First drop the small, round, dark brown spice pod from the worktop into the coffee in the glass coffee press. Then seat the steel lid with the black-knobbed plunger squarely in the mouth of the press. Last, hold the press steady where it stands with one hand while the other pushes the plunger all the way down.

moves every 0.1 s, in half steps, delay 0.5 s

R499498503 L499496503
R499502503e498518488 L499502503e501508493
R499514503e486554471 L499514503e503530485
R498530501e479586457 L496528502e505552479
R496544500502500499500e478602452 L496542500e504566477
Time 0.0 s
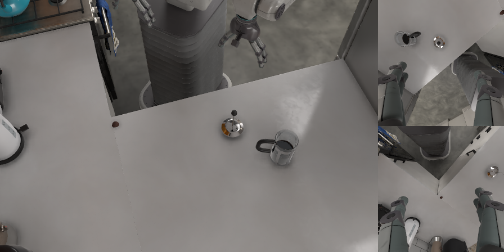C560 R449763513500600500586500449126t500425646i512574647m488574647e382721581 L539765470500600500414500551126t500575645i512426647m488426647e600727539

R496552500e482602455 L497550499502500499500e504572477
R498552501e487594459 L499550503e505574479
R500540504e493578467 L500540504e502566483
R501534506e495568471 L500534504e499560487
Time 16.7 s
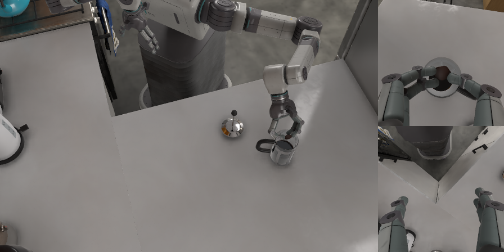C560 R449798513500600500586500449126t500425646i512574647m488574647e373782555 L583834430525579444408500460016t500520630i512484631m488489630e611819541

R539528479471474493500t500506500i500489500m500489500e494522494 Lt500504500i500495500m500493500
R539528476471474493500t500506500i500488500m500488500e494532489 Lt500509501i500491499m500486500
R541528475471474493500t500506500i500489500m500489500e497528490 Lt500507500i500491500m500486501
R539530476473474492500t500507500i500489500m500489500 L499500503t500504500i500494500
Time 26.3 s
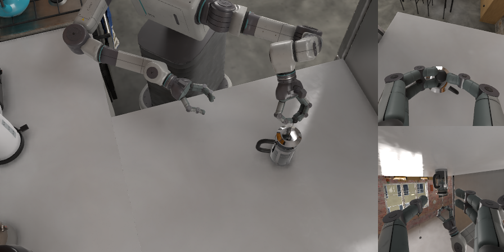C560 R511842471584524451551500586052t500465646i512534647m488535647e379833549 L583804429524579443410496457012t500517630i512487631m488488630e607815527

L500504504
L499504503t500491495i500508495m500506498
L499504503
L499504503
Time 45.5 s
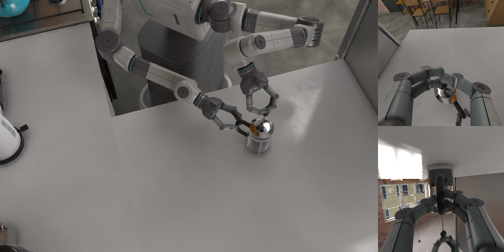C560 R540851455584524451551500586009t500485645i512512646m488511646e413833540 L562807439545565439412521457000t500506629i512497630m488497630e607802526

L499522503
L499522503
L497522504
L498522505
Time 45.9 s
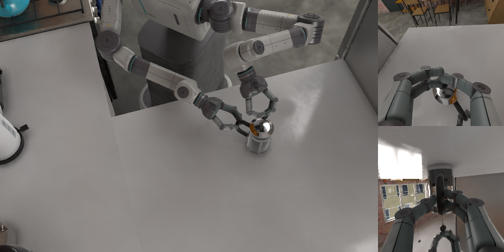C560 R540851455584524451551500586009t500485645i512512646m488511646e413833540 L562813439545565439412521457000t500506629i512497630m488497630e608801530

L500522504
L499522503
L499522503
L499516503
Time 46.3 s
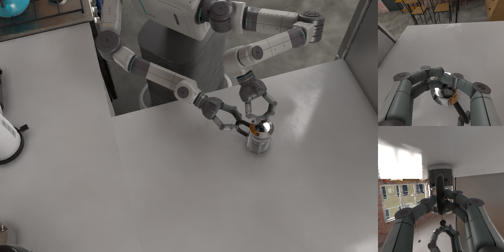C560 R540851455584524451551500586009t500485645i512512646m488511646e413833540 L562819439545565439412521457000t500506629i512497630m488497630e608800531

L501510502
L500508500
L500510500
L500510500
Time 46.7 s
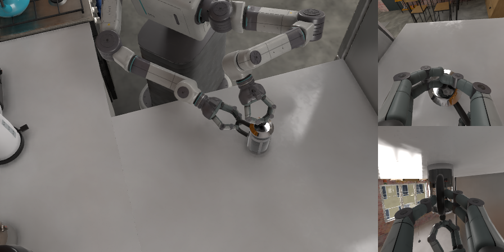C560 R540851455584524451551500586009t500485645i512512646m488511646e413833540 L562824439545565439412521457000t500506629i512497630m488497630e609800533

hold
hold
Rt500509497i500493497m500494498 L499500503i500500499m500499502
Rt500501500i500499500m500499500 L499492503t500505501i500495500m500494503e497510490
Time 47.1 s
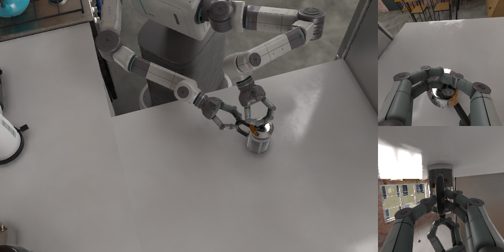C560 R540851455584524451551500586009t500485645i512512647m488511646e413833540 L562825439545565439412520457000t500506629i512497630m488497629e609800533

Rt500499500i500501500m500501500 L501484502t500511501i500489500m500488502
Rt500499500i500501500m500502500 L501476502t500513502i500489500m500488501
Rt500498500i500502500m500502500 L498470505t500510501i500488501m500489501
Rt500498500i500503500m500503500 L497474506t500505500
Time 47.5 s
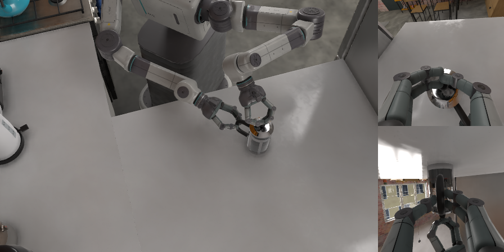C560 R540851455584524451551500586009t500485645i512512646m488511646e413833540 L562825439545565439412520457000t500506628i512497630m488497628e609799533

Rt500492500i500508500m500509500 L498482505
R499498503t500493500 Li500498500
Rt500496500 L501496502
hold
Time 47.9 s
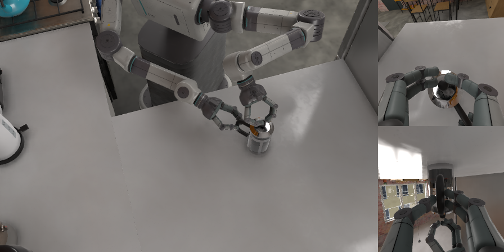C560 R540850454584524451551500586013t500483645i512514647m488513647e413833540 L562823439545565439412521457012t500517630i512487630m488487630e609801533

hold
hold
hold
R498496505
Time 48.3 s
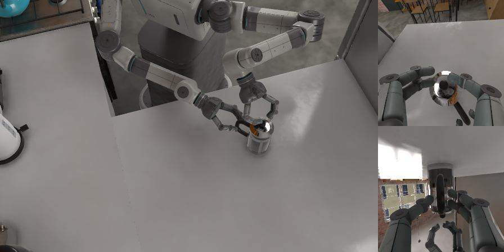C560 R540850454584524451551500586027t500476646i512521647m488521647e413833540 L562820439545565439412521457021t500520630i512481631m488482631e608801532

hold
hold
hold
Lt500505500i500495500m500494500
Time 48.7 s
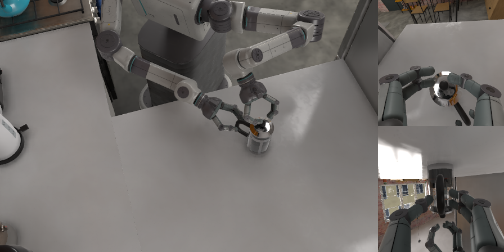C560 R540850455584524451551500586029t500476646i512522647m488522647e413833540 L562820439545565439412521457021t500520630i512481631m488482631e608801532

Lt500511501i500489500m500489500
Lt500515503i500484504m500484504
Lt500515509i500486510m500484511
Lt500516514i500486513m500486513
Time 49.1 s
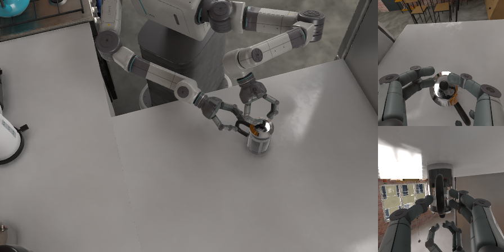C560 R540850455584524451551500586029t500476646i512522647m488522647e413834540 L562820439545565439412521457021t500520630i512481631m488482631e608801532

Lt500516511i500485510m500485510
Lt500517506i500484506m500485505
Lt500517503i500483503m500483503
Lt500521501i500480502m500480502
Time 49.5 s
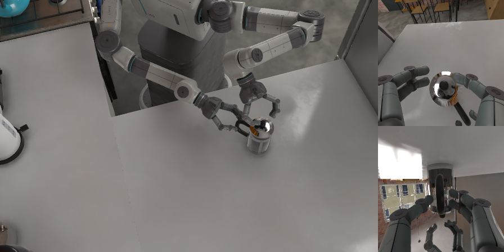C560 R540850455584524451551500586029t500476646i512522647m488522647e413834540 L562820439545565439412521457045t500532632i512469633m488469633e608801532

Lt500520500i500479501m500479501
Lt500514499i500485500
Lt500506499m500493499
hold
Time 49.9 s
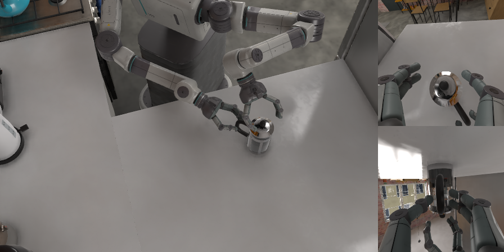C560 R540850455584524451551500586029t500476646i512522647m488522647e413834540 L562820439545565439412521457085t500552645i512450646m488450646e608801532

hold
Rt500495500i500505500m500505500 L498510508496496505500t500494500i500505500m500505500
R497496504t500489500i500511500m500511500 L495524512490492510500
R490494510t500484500i500516500m500516500 L495536516485490515500m500505500
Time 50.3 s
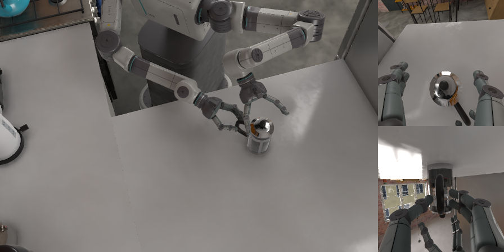C560 R540850455584524451551500586029t500476646i512522647m488522647e413834540 L562820439545565439412521457126t500575646i512426647m488427647e608801532

R477490517t500484500i500517500m500517500 L496540518482490517500t500496500i500503500m500504500
R465484524 L495544516484490516500i500504500m500504500
R456480529t500494500 L494548515486492512500t500497500m500504500
R451478531 L497548511492494507500t500498500i500503500m500504500
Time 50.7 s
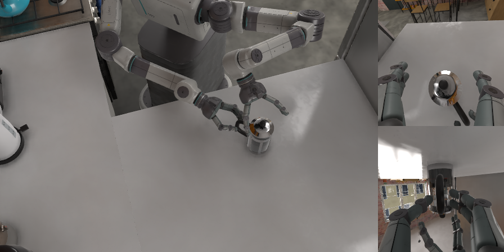C560 R540850455584524451551500586033t500474646i512524647m488524647e413834540 L562822440545565438412518455125t500571646i512429647m488429647e609801533

R451476531 L499544507t500497500i500503500m500504500e499502498
R453472530 L499538503t500497500i500503500m500504500e502506495
R455472529 L499532503t500497500i500503500m500504500
R457470530 L499524503t500497500i500503500m500504500
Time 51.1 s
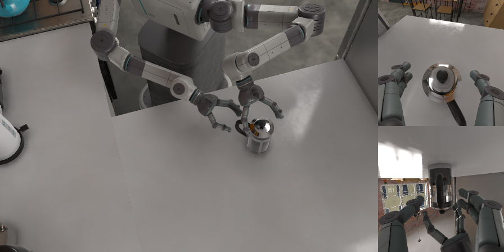C560 R533848459584524451551500586068t500457646i512542647m488542647e404834541 L561833442542562434415502447113t500566646i512435647m488436647e610799540

R457470530 L497518504t500497500i500503500m500504500
R460470527 L497508504t500497500i500503500m500504500
R465474524 L499502503t500497500i500503500m500504500
R472478520 Lt500497500i500503500m500504500
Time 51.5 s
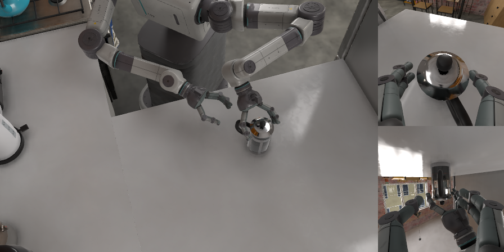C560 R523843464583524450551500586070t500456646i512543647m488543647e393833544 L561842443543561434416500446106t500562646i512438647m488440647e610800540

R479484516 Lt500497500i500503500m500504500
Lt500497500i500503500m500504500
R496494505 Lt500497500i500503500m500504500
Lt500497500i500503500m500504500
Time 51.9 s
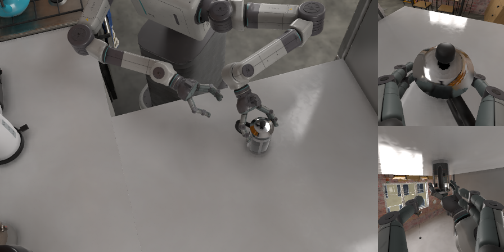C560 R515838469584524450551500586070t500456646i512543647m488543647e383829546 L561845443542561433416500446098t500559646i512442647m488445647e610799540

Lt500497500i500503500m500504500
Lt500497500i500504500m500505500
Lt500497500
Lt500497500i500504500m500505498
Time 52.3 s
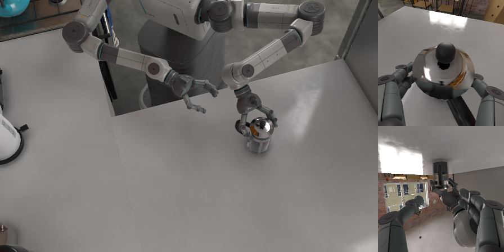C560 R512836471584524451551500586070t500456646i512543647m488543647e380828547 L561845443542561434416500446092t500556646i512445647m488449647e610799540

Lt500502500i500504500m500505496
Lt500502500i500504500m500499500
Li500504500
Li500504500
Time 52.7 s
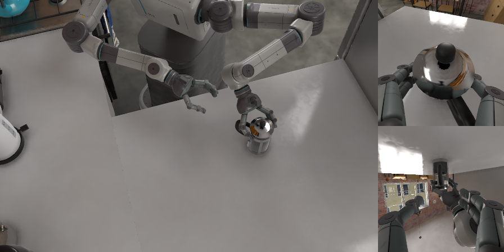C560 R512836471584524451551500586070t500456646i512543647m488543647e380827547 L561845443543561434416500446084t500553646i512448647m488454647e610799540

Li500504498m500500501
Li500504497
L501494502i500505494
L503492501500498500500t500492500i500503501m500503500
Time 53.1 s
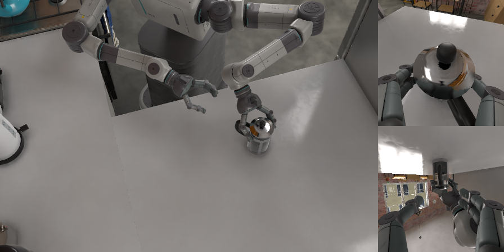C560 R512836471584524451551500586070t500456646i512543647m488543647e380827547 L561845443543561434416500446083t500554646i512453647m488454646e610799540

L510492497500494500500t500484500i500507502m500509500
L515494494500490500500t500476498i500513502m500515499
L523496487500484500500t500478498i500517499m500517499
L530496484498480501500t500479498i500519496m500519498
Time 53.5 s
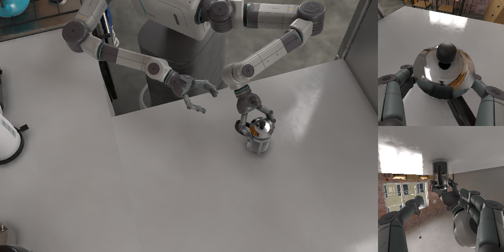C560 R512836471584524451551500586070t500456646i512543647m488543647e380827547 L561845443542562434416500446081t500554646i512457644m488454647e610799540

L536494478498474501500
L539494476498472501500t500479498
L541494475498472501500
L542494477500472500500
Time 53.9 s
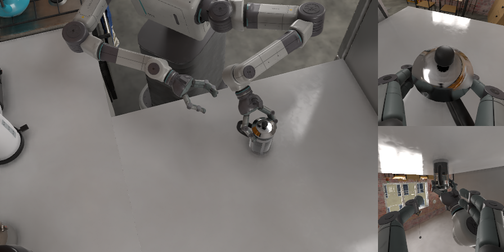C560 R512836471584524451551500586070t500456646i512543647m488543647e380827547 L563844442546562436418500442076t500549645i512457646m488455647e610799539

L539494479500474500500
L535496481497476499500
L526496486497482499500
L518498490500488500500
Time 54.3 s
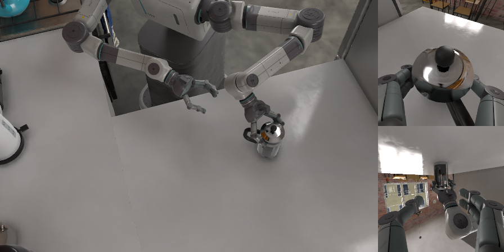C560 R512836471584524451551500586070t500456646i512543647m488543647e380827547 L571844437556562445430500428075t500549645i512458645m488455647e609800533

L511498494500492500500
L506498499
L503498501497498499500
hold
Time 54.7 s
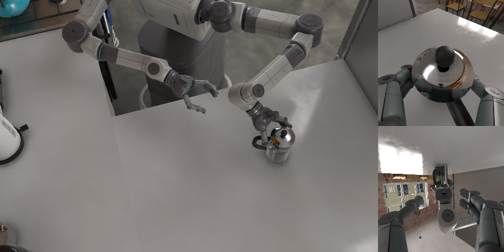C560 R512836471584524451551500586070t500456646i512543647m488543647e380827547 L580844432566562456445500417075t500549645i512458645m488455646e607802527

hold
Lt500484499i500513498m500514499
Lt500494500i500505500m500505500
Lt500501500i500500501m500499500
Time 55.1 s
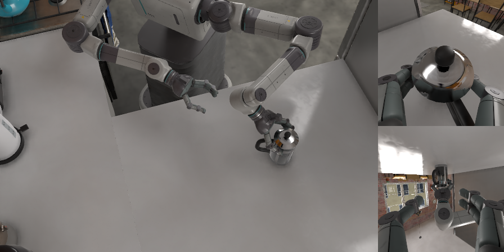C560 R512836471584524451551500586070t500456646i512543647m488543647e380827547 L582844431568562460449500414075t500549645i512458645m488456646e606803524

L499498503t500501500i500499501
L499498503500500500500t500501500i500498501m500498500
Lt500501500i500498501m500498500
Lt500504500i500493501m500493500
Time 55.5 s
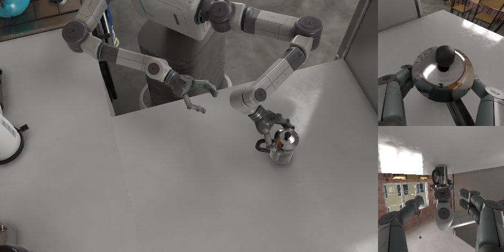C560 R512836471584524451551500586070t500456646i512543647m488543647e380827547 L582844431568561460449500414076t500550645i512458645m488456646e606803524

Lt500511500i500488500m500489500
Lt500513500i500483500m500485500
L499496503t500513500i500484500m500485500
Lt500507500m500490500
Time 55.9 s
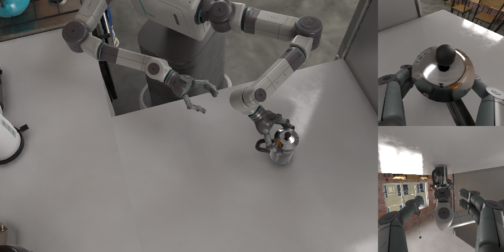C560 R512836471584524451551500586070t500456646i512543647m488543647e380827547 L582845431568561460449500414080t500552645i512455646m488454646e606803524

hold
hold
hold
hold
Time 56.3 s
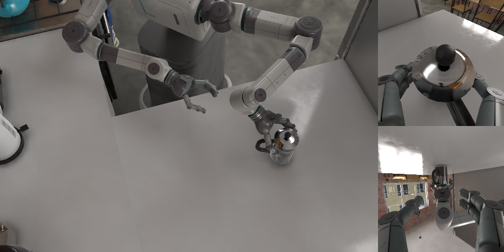C560 R512836471584524451551500586070t500456646i512543647m488543647e380827547 L582844431568561460449500414105t500563645i512441647m488441647e606803524

hold
Lt500499500
hold
L497494504
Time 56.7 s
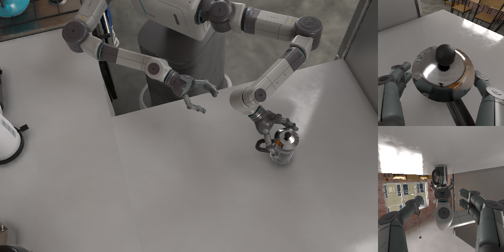C560 R512836471584524451551500586070t500456646i512543647m488543647e380827547 L582845431568561460449500414117t500568645i512434647m488433647e606803524

L492486507
L484474513
L474460519e496510489
L469448522e493510483
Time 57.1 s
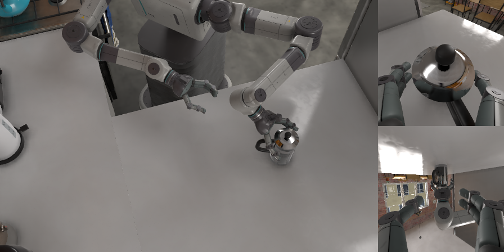C560 R512836471584524451551500586070t500456646i512543647m488543647e380827547 L582845431568561460449500414117t500568645i512434647m488433647e606803524

L465440524e491508480
L465438524e489506476
L472448520e490508478
L483460514e494504485
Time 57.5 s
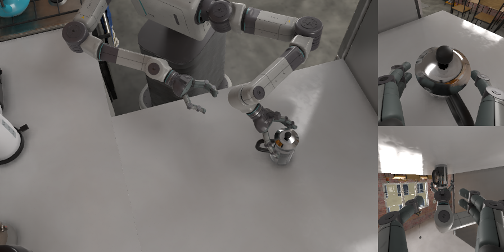C560 R512836471584524451551500586070t500456646i512543647m488543647e380827547 L579840433568561460449500414117t500567645i512434647m488433647e606803524

L488468511e494490489
L487468509e492474490
L486466512e493460495
L483458514e491452496
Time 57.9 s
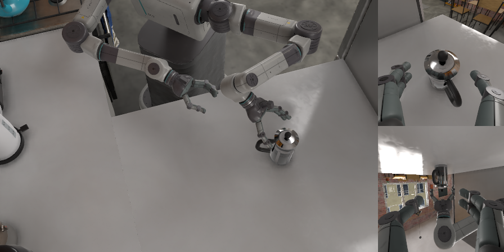C560 R512836471584524451551500586070t500456646i512543647m488543647e380827547 L573830436568561460449500414117t500567645i512434647m488433647e605804521

L483454514e489452497
L480452513e486452496
L480454513e485454497
L480454513e486454499
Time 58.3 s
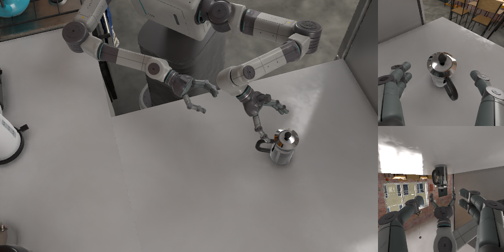C560 R512836471584524451551500586070t500456646i512543647m488543647e380827547 L570824438568561460449500414117t500567645i512434647m488433647e604802520

L484460513e488458502
L490472510e489466501
L495486507e493484499
hold
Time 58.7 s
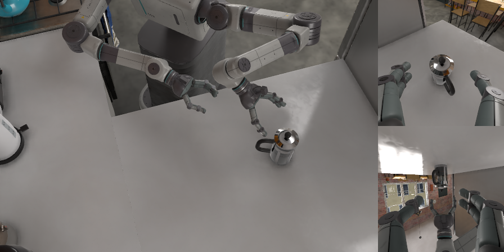C560 R512836471584524451551500586070t500456646i512543647m488543647e380828547 L566815440568561460449500414117t500567645i512434647m488433647e602791520

hold
hold
R500496504
hold
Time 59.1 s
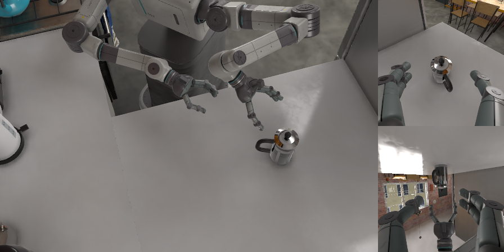C560 R512836471584524451551500586070t500456646i512543647m488543647e380827547 L563809442568561460449500414117t500567645i512434647m488433647e599782521

L503496505
hold
hold
hold
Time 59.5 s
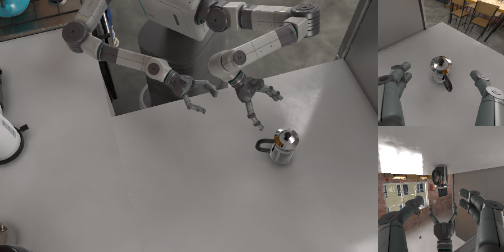C560 R512836471584524451551500586070t500456646i512543647m488543647e380827547 L563809442568561460449500414117t500567645i512434647m488433647e599782521

hold
hold
hold
hold
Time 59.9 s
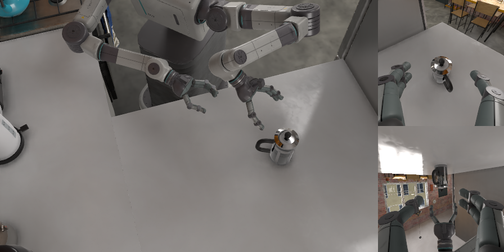C560 R512836471584524451551500586070t500456646i512543647m488543647e380828547 L564809442568561460449500414117t500567645i512434647m488433647e599782522

hold
hold
hold
hold
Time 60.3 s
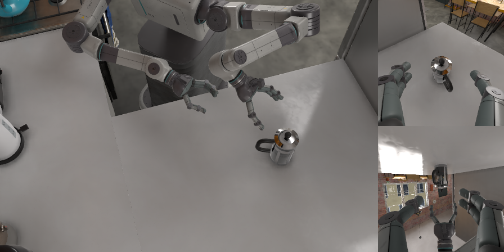C560 R512836471584524451551500586070t500456646i512543647m488543647e380828547 L563809442568561460449500414117t500567645i512434647m488433647e599782521

hold
hold
hold
hold
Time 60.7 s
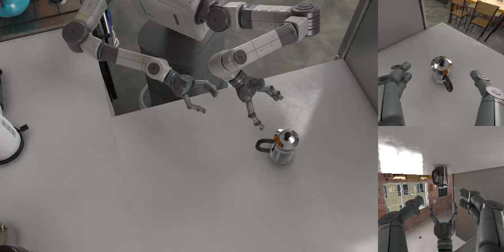C560 R512836471584524451551500586070t500456646i512543647m488543647e380828547 L564809442568561460449500414117t500567645i512434647m488433647e599782521

hold
hold
hold
hold
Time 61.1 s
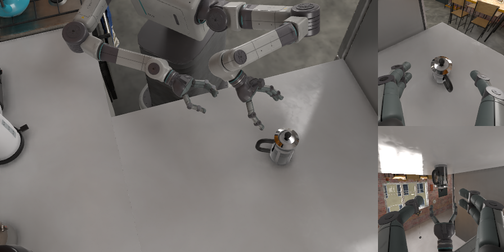C560 R512836471584524451551500586070t500456646i512543647m488543647e380828547 L564809442568561460449500414117t500567645i512434647m488433647e599782521

done
